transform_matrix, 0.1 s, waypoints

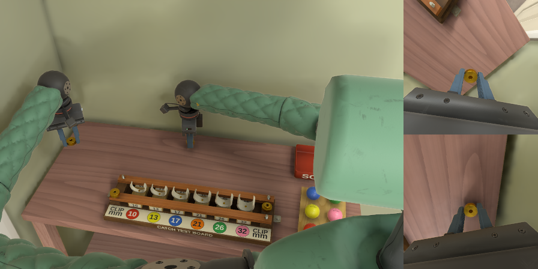R 919 208 25, 0 0 -100, 100 -6 0, 28. L 825 583 143, 0 0 -100, -28 96 0, 28. Base. Camera -149 223 1022, 74 -4 -67, -6 -100 -1
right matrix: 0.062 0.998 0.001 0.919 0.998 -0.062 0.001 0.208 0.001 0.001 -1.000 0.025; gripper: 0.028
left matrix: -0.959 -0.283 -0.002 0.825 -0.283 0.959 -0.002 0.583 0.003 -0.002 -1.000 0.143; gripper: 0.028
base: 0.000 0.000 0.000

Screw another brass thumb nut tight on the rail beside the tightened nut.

right matrix: 0.078 0.997 0.000 0.913 0.997 -0.078 0.004 0.202 0.004 0.000 -1.000 0.044; gripper: 0.020
left matrix: -0.914 -0.405 -0.003 0.819 -0.405 0.914 -0.004 0.570 0.004 -0.002 -1.000 0.142; gripper: 0.020
base: 0.000 0.000 -0.001
